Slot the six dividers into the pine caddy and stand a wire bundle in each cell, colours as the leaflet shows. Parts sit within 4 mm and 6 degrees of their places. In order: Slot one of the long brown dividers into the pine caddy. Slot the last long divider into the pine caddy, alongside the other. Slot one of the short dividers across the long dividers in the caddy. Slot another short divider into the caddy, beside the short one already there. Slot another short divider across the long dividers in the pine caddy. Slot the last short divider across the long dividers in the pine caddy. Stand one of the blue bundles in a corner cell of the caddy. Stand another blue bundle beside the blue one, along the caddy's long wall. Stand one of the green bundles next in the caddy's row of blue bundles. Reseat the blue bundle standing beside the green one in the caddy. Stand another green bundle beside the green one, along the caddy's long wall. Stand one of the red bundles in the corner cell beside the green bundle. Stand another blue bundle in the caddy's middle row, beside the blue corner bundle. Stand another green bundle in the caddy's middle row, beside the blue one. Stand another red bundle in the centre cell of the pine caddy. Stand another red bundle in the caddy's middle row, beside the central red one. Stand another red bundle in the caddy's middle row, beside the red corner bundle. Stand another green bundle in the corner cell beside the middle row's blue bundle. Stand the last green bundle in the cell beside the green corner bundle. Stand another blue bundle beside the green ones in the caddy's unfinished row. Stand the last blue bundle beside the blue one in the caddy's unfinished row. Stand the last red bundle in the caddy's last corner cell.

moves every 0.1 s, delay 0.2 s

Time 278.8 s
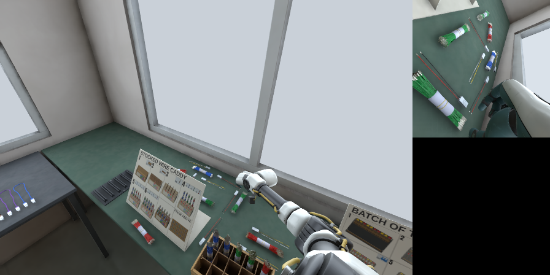C533 R549683412524591533419500558019t515523625i515571626m507544574r490541566l479540560e569616306 E460532

hold
R501504501
R503512503
R504519505
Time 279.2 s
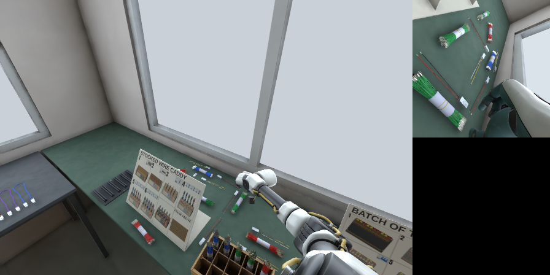C533 R549683412524591533419500558019t515523625i515571626m507544574r490541566l479540560e568616307 E460532

R504522505
R503520504
R502516502
R501511501
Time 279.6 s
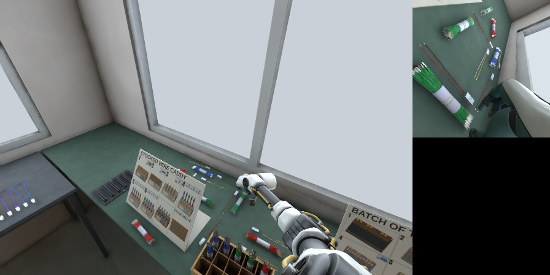C533 R552693414524591533419500558019t515523625i515571626m507544574r490541566l479540560e559617311 E460532

R500508500
R500503499
hold
hold
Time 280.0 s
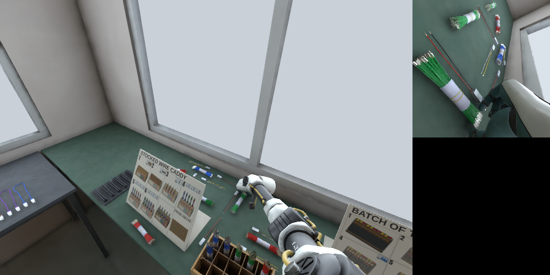C533 R552697415524591533419500558019t515523625i515571626m507544574r490541566l479540560e554616315 E460532

hold
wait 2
R499496497
hold
R500496497
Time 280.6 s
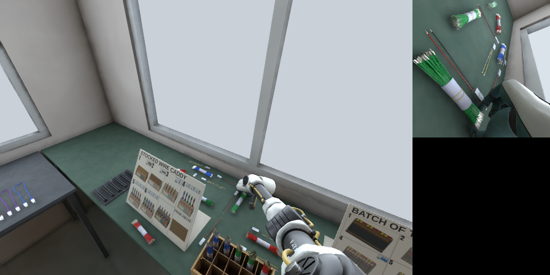C533 R552697415524591533419500558019t515523625i515571626m507544574r490541566l479540560e554617315 E460532

hold
hold
hold
Rt500506500i500494500
